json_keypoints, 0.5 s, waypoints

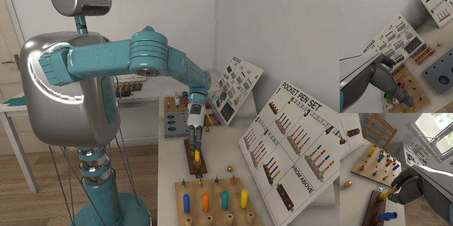R 474 -281 95, -3 -7 -100, -35 -93 7, 20, tips 15 29 125, 24 64 126, 7 64 126. L 409 238 225, 0 0 -100, -100 0 0, 96, tips 15 12 123, 21 -106 124, 4 -106 125. Base. Camera 388 -909 492, 0 92 -40, 100 -3 -7
{"right": {"points": [477.2, -272.5, 214.5, 480.4, -262.1, 93.3, 466.6, -299.1, 96.3], "thumb": [14.7, 29.2, 124.8], "index": [23.6, 63.6, 125.8], "middle": [6.5, 64.0, 125.6]}, "left": {"points": [408.7, 237.9, 345.2, 350.8, 238.0, 225.2, 466.8, 237.9, 225.3], "thumb": [15.2, 12.0, 123.1], "index": [21.2, -105.7, 124.2], "middle": [4.1, -106.2, 125.3]}, "base": [0.0, 0.0, 0.000]}

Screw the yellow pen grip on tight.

{"right": {"points": [465.6, -274.2, 214.4, 458.0, -265.0, 93.3, 483.7, -295.4, 96.0], "thumb": [15.4, 28.9, 124.8], "middle": [6.5, 64.5, 125.9]}, "left": {"points": [408.7, 238.0, 345.0, 350.7, 238.1, 224.9, 466.7, 238.0, 225.0]}, "base": [-0.1, 0.0, 0.000]}
